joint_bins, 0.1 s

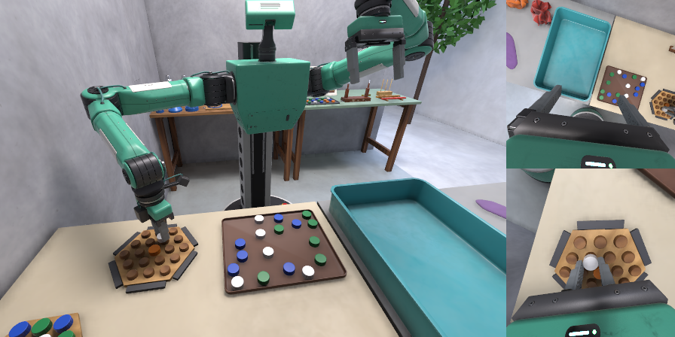R joints 94 74 -108 98 -90 76 -95, 538 -497 825, -1 0 -100, 87 49 0, 29. L joints 117 22 -81 87 93 -101 63, 620 58 1230, 39 1 -92, -4 -100 -3, 110. Torso joints 560. Base. Camera 1081 -391 1313, -83 26 -50, 30 95 -1

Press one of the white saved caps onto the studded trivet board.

126 128 128 127 127 126 128 0 128 128 128 128 128 128 128 255 128 128 128 128
